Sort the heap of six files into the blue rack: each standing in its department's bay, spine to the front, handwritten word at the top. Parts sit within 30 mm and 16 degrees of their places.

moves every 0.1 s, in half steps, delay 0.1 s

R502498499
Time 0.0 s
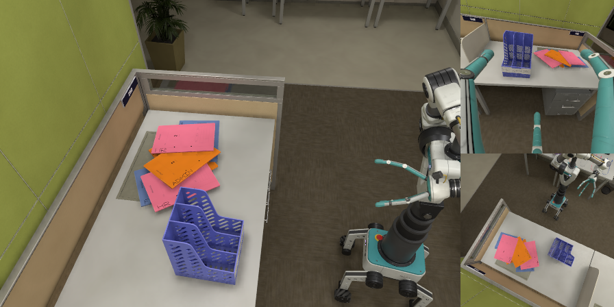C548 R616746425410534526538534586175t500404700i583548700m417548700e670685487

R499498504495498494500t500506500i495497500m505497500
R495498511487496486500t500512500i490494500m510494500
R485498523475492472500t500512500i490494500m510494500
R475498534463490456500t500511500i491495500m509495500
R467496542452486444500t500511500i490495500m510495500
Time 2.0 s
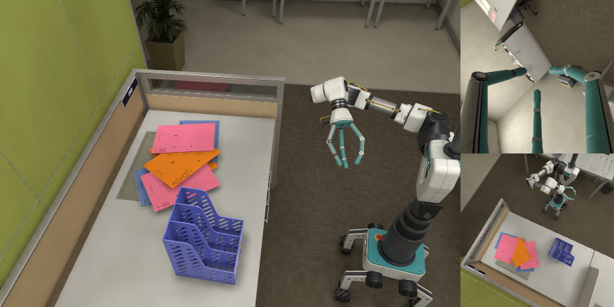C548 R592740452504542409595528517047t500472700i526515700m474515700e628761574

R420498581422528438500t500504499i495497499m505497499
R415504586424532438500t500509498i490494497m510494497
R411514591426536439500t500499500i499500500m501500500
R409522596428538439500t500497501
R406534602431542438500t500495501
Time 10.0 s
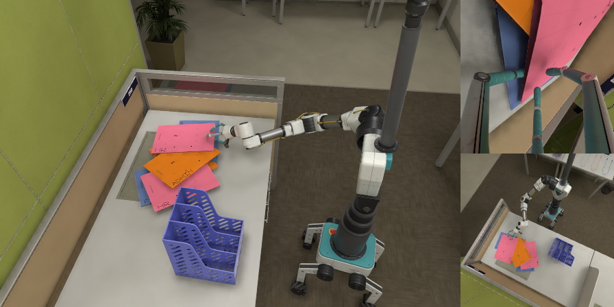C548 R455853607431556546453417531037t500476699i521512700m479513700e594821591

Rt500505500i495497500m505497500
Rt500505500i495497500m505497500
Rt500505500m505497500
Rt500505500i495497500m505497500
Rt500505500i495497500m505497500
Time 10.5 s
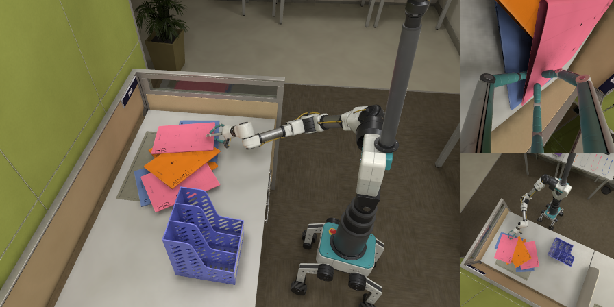C548 R455853607431556546453417531020t500483700i514508700m486508700e594821591

Rt500505500m505497500
Rt500500499i495497500m505497500
Ri495496500m505497500
Rt500500499i495496499m505496499
Rt500501500i495496500m505497500
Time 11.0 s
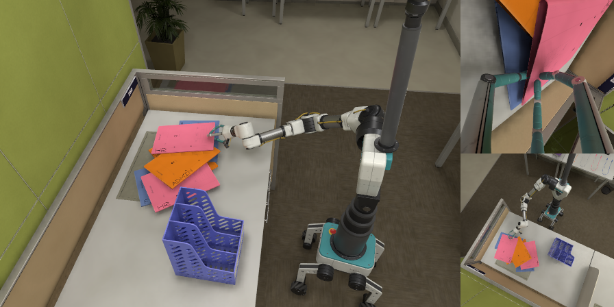C548 R455853607431556546454417531011t500483700i508506700m493505700e594821591

R501496496i498497499m502498499
Rt500512496i486491493m514491493
Rt500523491i474484485m526484485
Rt500530487i466479479m534480479
R501496498502500501500
R503484497505500506500
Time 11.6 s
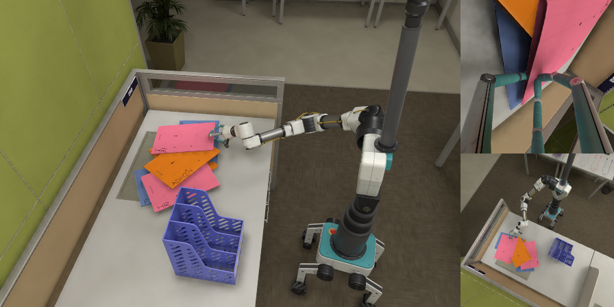C548 R455853607431555546454417531004t500484699i503504698m496503699e594821591

R503464497507500510500
R501442498510500515500
R498418499511500518500e502490513
R493390502512500516500e493476517
R490362505510502515500e484462520
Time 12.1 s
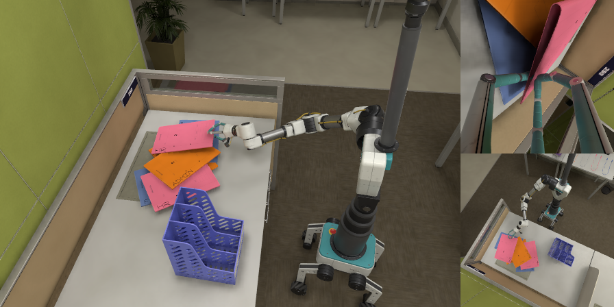C548 R455847607427549548459413527003t500486698i503503698m496503699e596822591

R487340509509500513500e475452520
R485332508507500512500e470446518
R485330510507500510500t500524491e466442515
R485334508507500510500e468442511
R490356505507498510500e477450514
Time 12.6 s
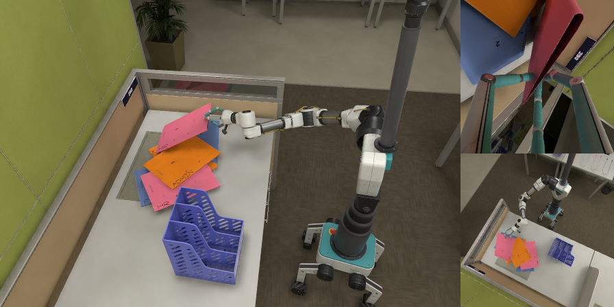C548 R452819609423538551468408521001t500489696i504502698m498503698e592813595

R499384498505492510500
R516420488504480507500
R531446480503468505500
R538464476501466504500
R539476474501468502500
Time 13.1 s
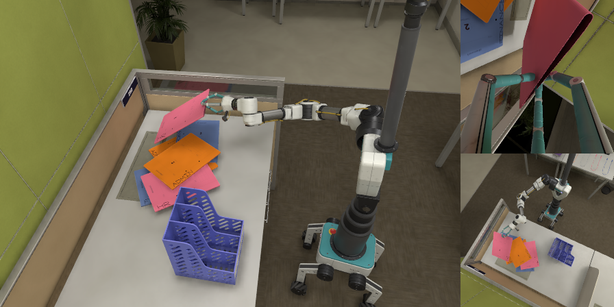C548 R452794608417532546472405515001t500490696i505503699m498504699e592806600

R535484473499468502500
R534488475500468500500
R534488477500470500500
R531488478500472500500
R532490476500470500500
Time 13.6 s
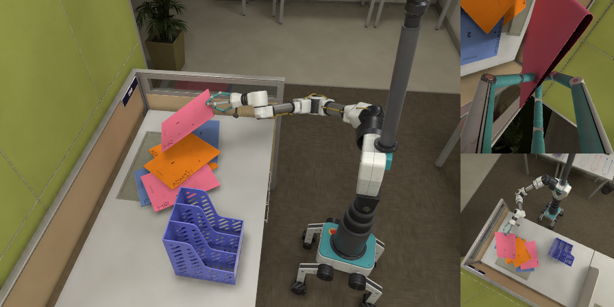C548 R458791603409531527470405509001t500490696i505503699m498504699e603804609

R534492475499468502500e559474540
R533492474499470502500
R531494478499472502500
R530494475500470500500
R533494474500468500500
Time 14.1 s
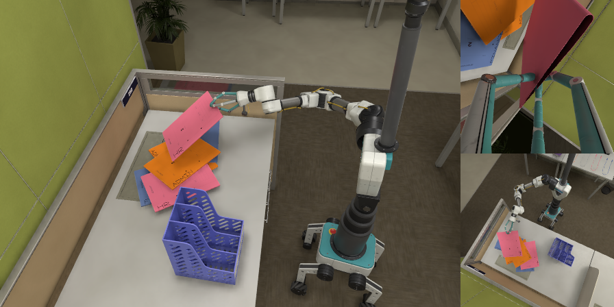C548 R464790597405531508469405503001t500490696i505503699m498504699e614800616

R533494474500470500500
R530496475500472500500
R530498475500472500500
R531498474500470500500
R533498474499470502500
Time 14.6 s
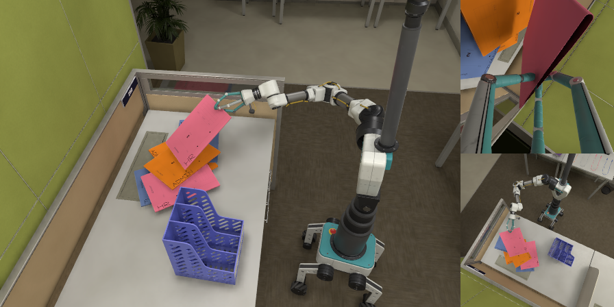C548 R469790591406531490469405496001t500490696i505503699m498504699e622794622

R533500474499470502500
R531504474500470500500
R531504474500470500500
R531506472500470500500
R531506472498470499500
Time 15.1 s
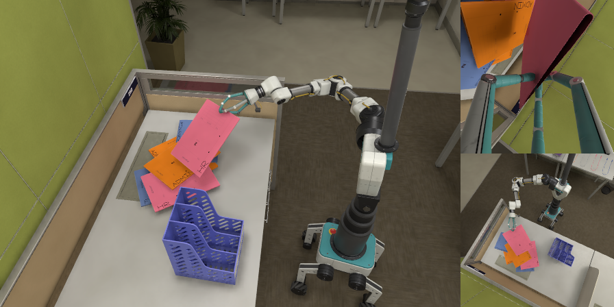C548 R475791586409531473471405490001t500490696i505503699m498504699e629786625

R531506472498472499500
R529508471500472500500
R530510469500472500500
R530510467500470500500
R530510467500470500500
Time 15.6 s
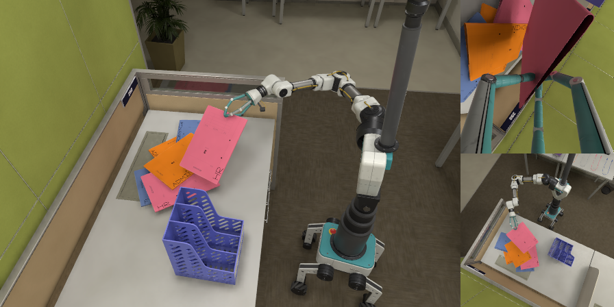C548 R482793580417531454473405485001t500490696i505503699m498504699e633782627

R530510469500472500500
R530512467500470500500
R531516465500468500500
R530514467500470500500
R527514470498472499500e485514494
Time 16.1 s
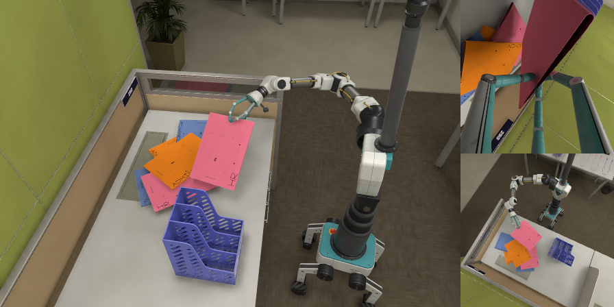C548 R488796573428531438477405479001t500490696i505503699m498504699e632784626

R528514469498472499500
R530518467498470499500
R530520467500470500500
R528518469500472500500
R531520465500470500500
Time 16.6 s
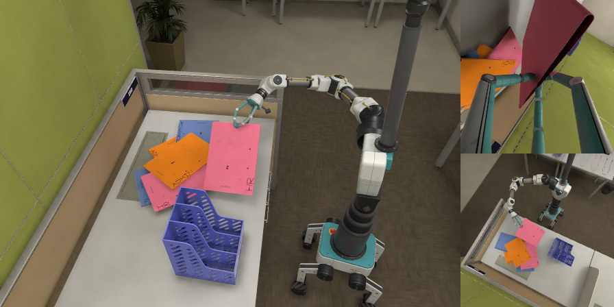C548 R495800566441531425481405476001t500490696i505503699m498504699e629787625

R535524460500466500500
R535526460500464500500
R532524463498468499500
R522514475498478499500
R513506485
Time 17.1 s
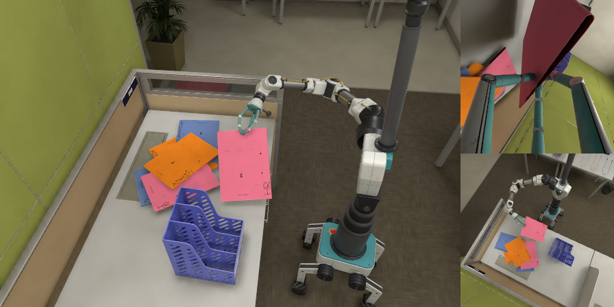C548 R501805560457531415486405472001t500490696i505503699m498504699e623791623

hold
hold
hold
hold
R502516501504498499500
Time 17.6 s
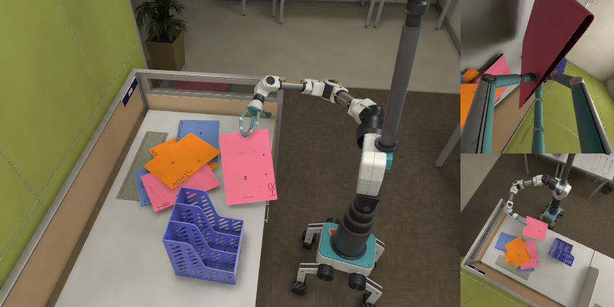C548 R504806557463531412488405472001t500490696i505503699m498504699e622792622

R503538503507498498500
R505570506514496496500e495508496
R505592510517496492500e493510496
R507608512521496492500e492514493
R509616513524494490500e488518490
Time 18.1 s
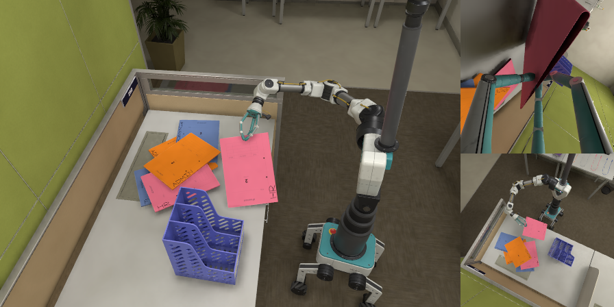C548 R504816558466537414487407466001t500490696i505503699m498504698e621793621

R509620513524494490500e484520489
R509620513526494491500e483522487
R507612510523496492500e482518489
R506600508523496492500
R505582506523498492500t500527489
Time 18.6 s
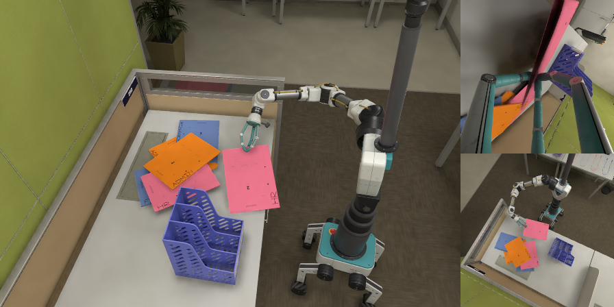C548 R506838561471550418483413453002t500487698i504502699m498503698e619797619

R504568501521498494500
R502556499519498493500t500528488
R501546496518500495500
R501532498
R501518496511500497500m532480482
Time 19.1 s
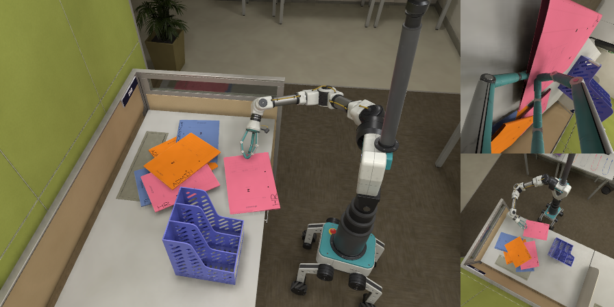C548 R506855563475561425480421443005t500483700i504503698m497503697e617799618

hold
hold
hold
hold
R501498496511500497500i468480482m531480482
R501498496514500496500t500522491i479486489m520486489
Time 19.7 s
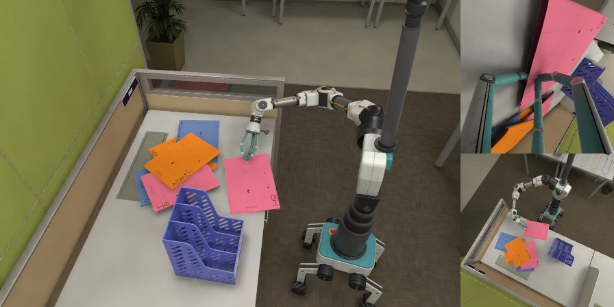C548 R506857563475562426480421441006t500482700i504504698m497504697e616800618

R502496494516500494500t500505497i501499498m498499498
R502496494519500493500t500494499i517508502m482508502
R499494496519500493500t500492500i519509503m481509503
R501494496518500495500t500491500i520508503m481508503
R502492501518500495500t500492501
